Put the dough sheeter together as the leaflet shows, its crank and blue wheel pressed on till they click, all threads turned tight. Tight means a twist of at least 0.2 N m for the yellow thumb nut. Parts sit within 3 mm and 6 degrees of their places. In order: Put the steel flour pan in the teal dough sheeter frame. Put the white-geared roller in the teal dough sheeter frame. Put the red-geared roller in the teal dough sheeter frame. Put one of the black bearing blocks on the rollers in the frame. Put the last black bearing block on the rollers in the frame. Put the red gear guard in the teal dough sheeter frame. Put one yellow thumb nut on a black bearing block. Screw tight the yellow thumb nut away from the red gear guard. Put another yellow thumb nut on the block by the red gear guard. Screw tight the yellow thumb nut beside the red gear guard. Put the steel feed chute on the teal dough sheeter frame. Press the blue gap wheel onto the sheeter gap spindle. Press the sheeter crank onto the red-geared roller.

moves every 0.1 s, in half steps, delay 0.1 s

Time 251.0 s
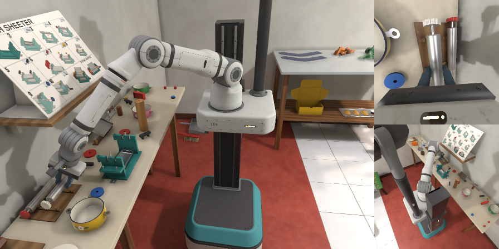C530 R376661430452587509414451514029e463555468

R563450571500500500500
R561432580497500485500
R562424589496500473500
R570434592495500471500
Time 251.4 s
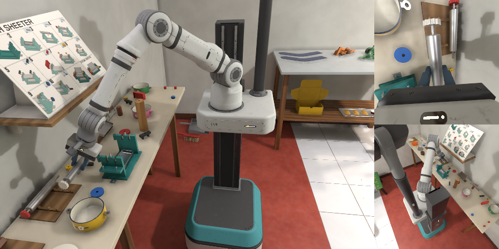C530 R388650444455589507412454514029e471536476

R577454595496502473500
R583470598498502478500
R580482595498502480500
R573488585497502482500
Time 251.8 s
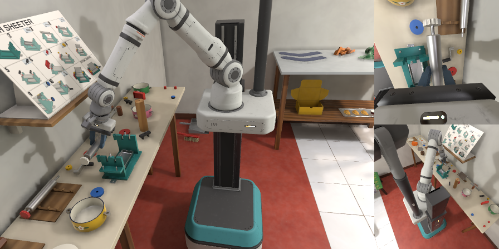C530 R404642463470595506406469515029e478521489

R556502568497502485500
R538520549499500489500
R521530528499500492500
R508528512
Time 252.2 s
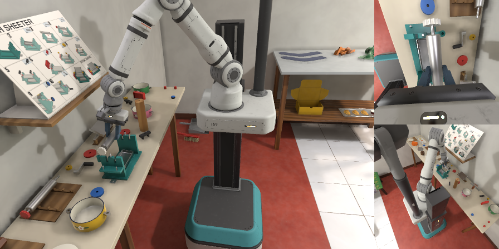C530 R414644476479598504404479516029e482515498

R503518503
R500508500
hold
hold
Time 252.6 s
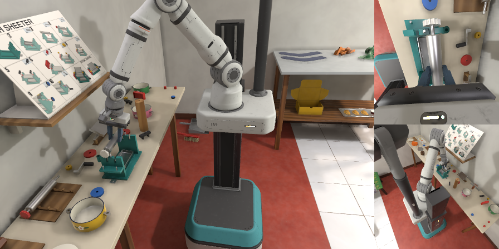C530 R415647476480598504404479517029e480516497

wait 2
R498506499
R497514497500500503500
R497526497
R500530497
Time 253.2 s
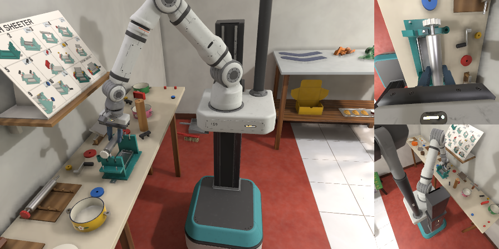C530 R414648476479598504404479517029e479517497

R500528500
R500522500
R499520502
R497520500
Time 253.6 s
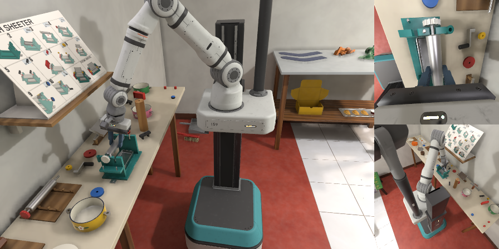C530 R414654476479598504404478516029e476520495

R497516500
R497512500
R497506500
hold
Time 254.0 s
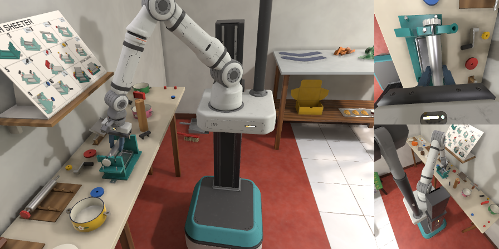C530 R414658476479598504404479516029e474522494

hold
R500498500
hold
hold
hold
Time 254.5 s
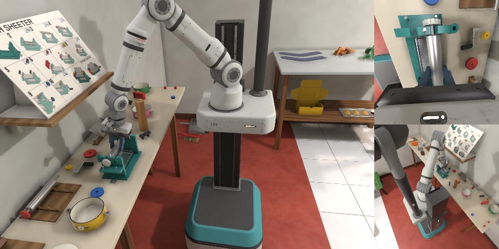C530 R414658476479598504404478516029e474522494

R500500500500500500512
hold
hold
hold
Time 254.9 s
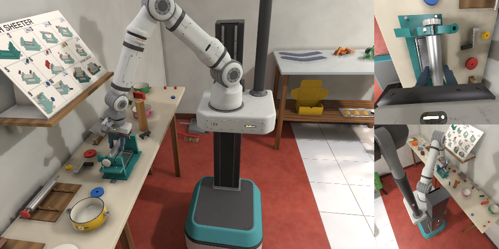C530 R414658476479598504404478516040e474522494

R500498500
R500492500
R503482500
R506470499
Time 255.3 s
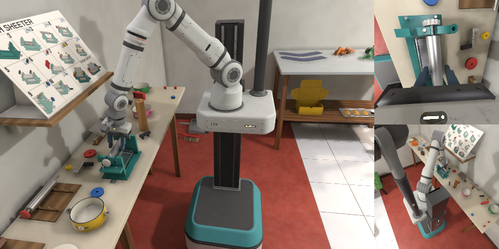C530 R414657476479598504404478516041e474522494

R508468499
R506474499
R503484500
hold
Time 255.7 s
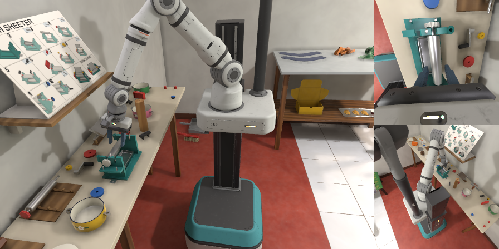C530 R415651475479598504404478516041e478519495

hold
hold
R506486499
R507472498
R503466500
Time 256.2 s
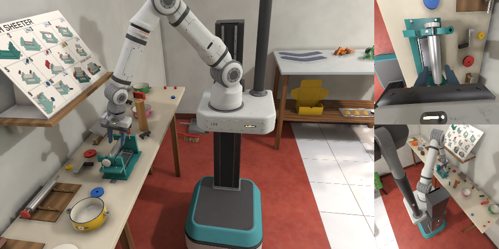C530 R416650475479598504404478516041e479518496

R496472502
R493482502
hold
hold
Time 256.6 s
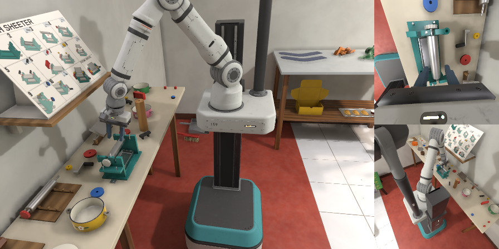C530 R416644476479598504404478516041e482515497

hold
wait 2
Re506506502
Re511510506
Re515512507
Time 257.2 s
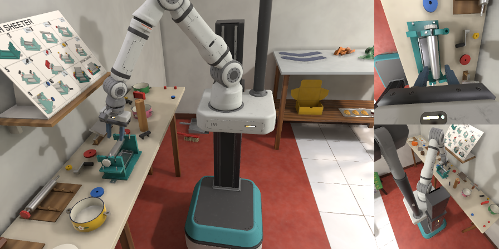C530 R416645476479598504404478516041e483515497

R500496500e517512508
Re519516508
Re522520510
Re524524512
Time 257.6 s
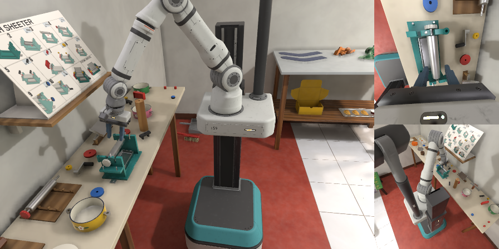C530 R416645476479598504404478516041e487519499

Re524526512
R500498500e524528512
Re524528512
Re524530512
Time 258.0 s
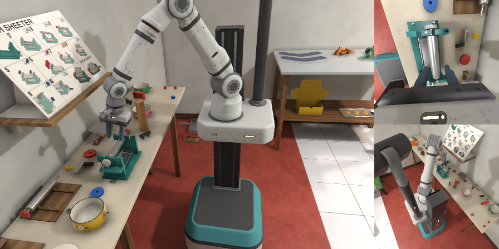C530 R416644476479598504404478516041e490523501

Re524530512
Re522532510
Re522532510
Re521534509
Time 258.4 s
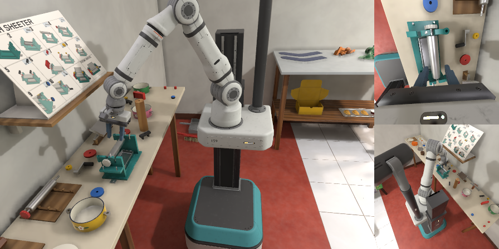C530 R416644476479598504404478516041e495529503

Re521534509
R500502500e521534509
Re518532509
Re515528507
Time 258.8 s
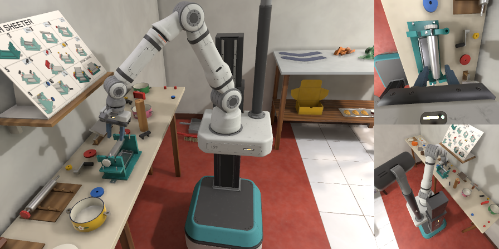C530 R416644476479598504404478516041e500537506

Re511522506
Re509518505
hold
Re503510503
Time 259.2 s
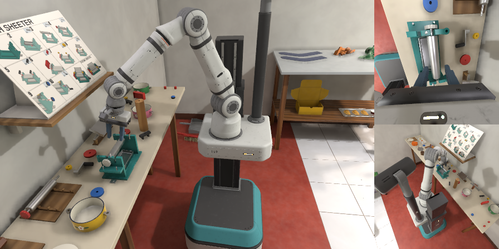C530 R416644476479598504404478516041e502541506

R500502500
hold
hold
hold
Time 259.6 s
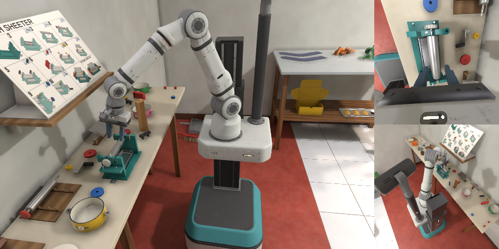C530 R416644476479598504404478516041e503542507

R488500496500500503500
R471498492502500507500
R441498481504498514500
R415500468507498523500
R391508451508498535500
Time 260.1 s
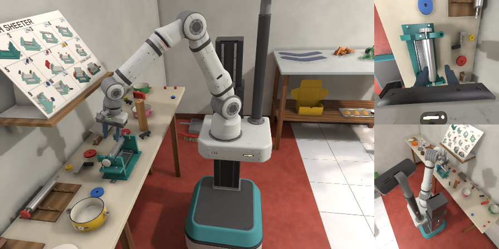C530 R410644474474596506405474516041e500543505

R379516433509498540500
R380530416507500539500
R390542404504500534500
R405554395501500521500
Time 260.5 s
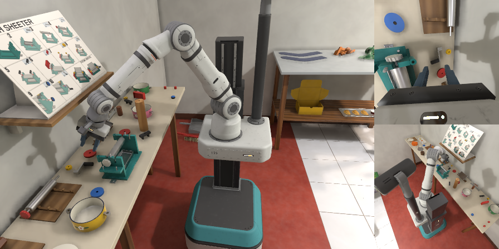C530 R385648459450586511415449513041e484555491

R416558391
R425556396497500495500
R432546406494500488500
R441532427493500484500
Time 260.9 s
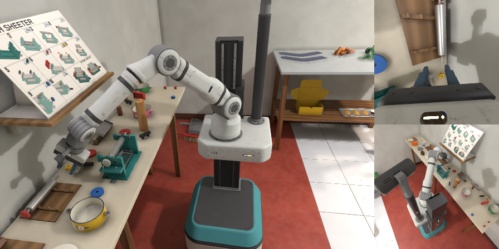C530 R370658441446584511417445513041e473570481

R453520444494498485500
R463510463496498486500
R474504474496500489500
R484502485498500493500
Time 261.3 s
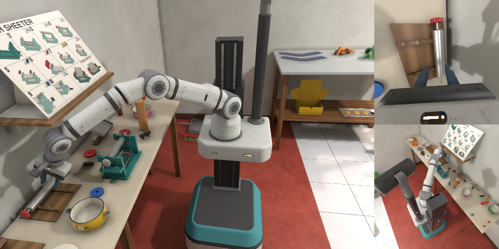C530 R360663429455589508412455514041e463588474

R492502491
hold
R500500500498500499500
R500498500
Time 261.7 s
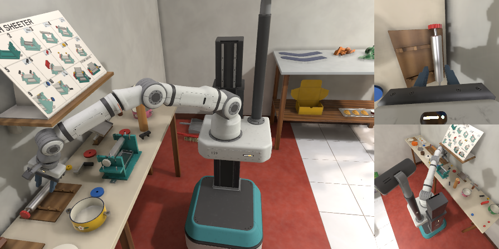C530 R358664427458591507411458515041e460594472

hold
hold
R493508502502500501500
R486516504
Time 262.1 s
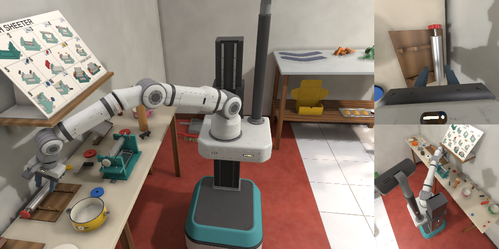C530 R358664427459591507411458515041e460595472

R478532505
R478538505
R481534505
R487524503
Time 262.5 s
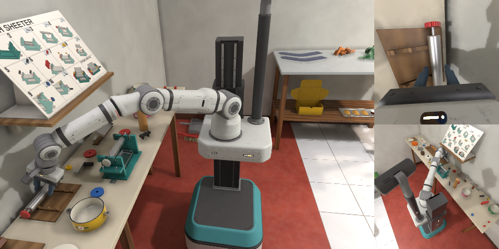C530 R353670428459591507411458515041e456602472

hold
hold
R500498500
hold
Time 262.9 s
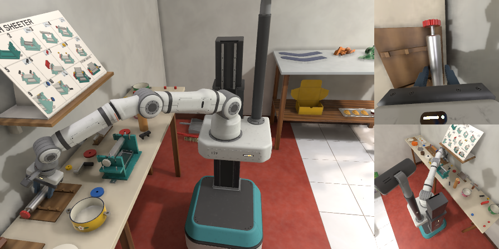C530 R353672428458591507411458515041e456604472

hold
R500500500500500500477
hold
hold
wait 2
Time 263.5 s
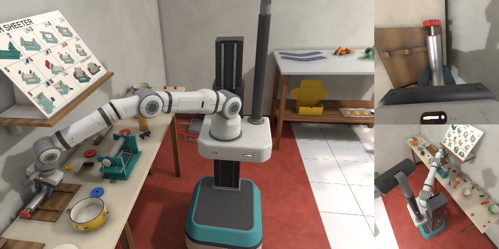C530 R353672428458591507411458515029e456604472

hold
R500492500
R500480500
R502470501500500503500
R505466507502502507500
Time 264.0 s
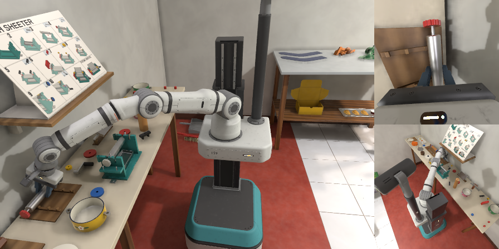C530 R353671428459591508410458515029e456604472

R514472514506502512500
R524480522508502519500
R536482532508502522500
R547476540507502523500
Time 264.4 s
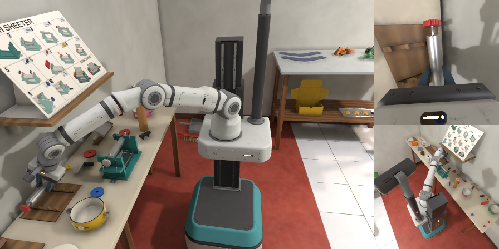C530 R356666431450586512415449514029e462588473

R561460552504500521500
R576442561500500516500
R589430571497500513500
R597428578499500514500
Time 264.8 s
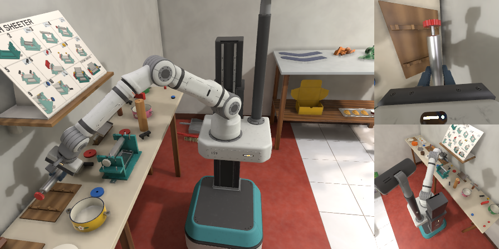C530 R366659440440579513422438513029e472572479

R601434581500500516500
R607438581500500516500
R611448579499500514500
R619460575497500513500
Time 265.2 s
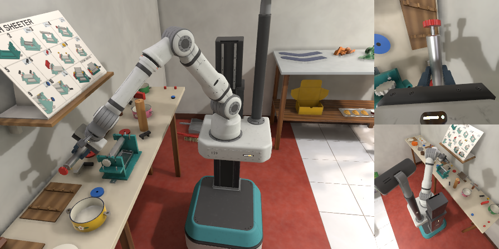C530 R389644457431571511430430513029e497547495

R619478570498500512500
R614496563501500511500
R597514552504500508500
R576526543506502505500
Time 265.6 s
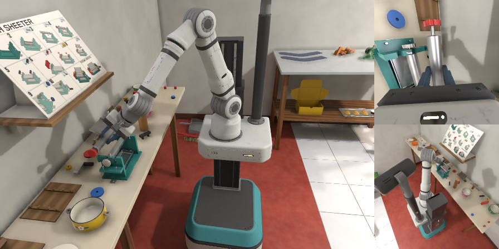C530 R410640469425566510435425514029e511540504

R549528529509502502500
R524526514
R509518505
R502510501
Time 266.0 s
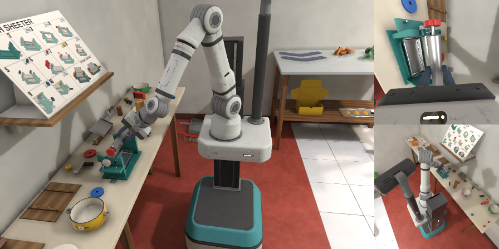C530 R421646475424564513437423510029e515538505

hold
hold
hold
hold
R501506498
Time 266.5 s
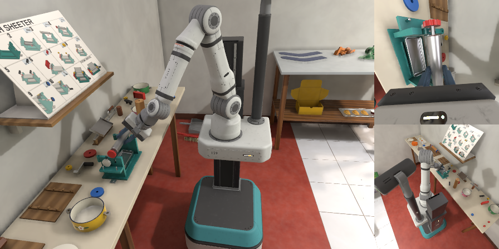C530 R421647475424564513437423511029e515539505

R504514495
R504524495
R504528495
R501528498
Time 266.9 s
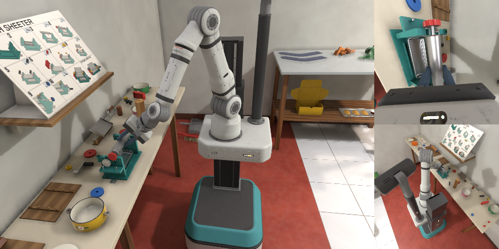C530 R422650474424564513437423510029e513539503

R500524500
R500520500
R500520500
R500516500
